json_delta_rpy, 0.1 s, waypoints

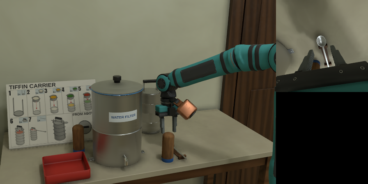R 513 299 79, -14 -1 -99, 13 -99 0, 48. Base. Camera -800 772 679, 93 -23 -29, -24 -97 2

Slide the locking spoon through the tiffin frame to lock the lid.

{"arm": {"position": {"x": -0.9, "y": -0.3, "z": -14.7}, "rotation": {"roll": -0.1, "pitch": 0.1, "yaw": 0.4}}, "base": {"forward": 0.6, "left": -0.8, "turn_left": 0.0}}
